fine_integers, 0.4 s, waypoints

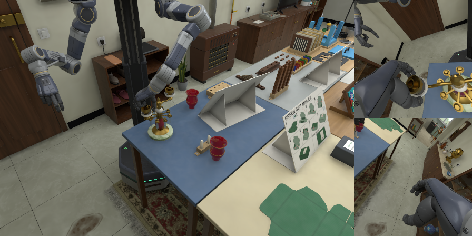R 435 -386 307, 1 1 -100, 93 38 1, 60, tips 15 9 124, 24 84 125, 6 84 125, -10 40 66, -21 39 59. L 454 9 242, 0 1 -100, 40 92 1, 60, tips 14 -9 124, 24 -84 125, 6 -84 125, -10 -40 61, -22 -40 55. Base. Camera 1386 -27 917, -76 16 -63, 20 98 0
43504,-38631,30719,17472,26046,201,6023,1524,888,12411,2358,8381,12509,581,8442,12509,-983,4038,6597,-2140,3899,5941,45392,947,24163,6439,30724,184,6016,1443,-889,12450,2393,-8403,12532,611,-8406,12540,-982,-4018,6099,-2170,-3984,5519,0,0,0

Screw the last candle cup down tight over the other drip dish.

43497,-38749,30687,17486,26045,181,6030,1465,860,12413,2314,8382,12511,567,8503,12507,-992,4057,6548,-2072,3906,5879,45310,816,24262,-4990,31030,26,6062,1452,-813,12450,2392,-8436,12532,612,-8429,12543,-981,-4021,6541,-2086,-3954,5787,-3,0,0
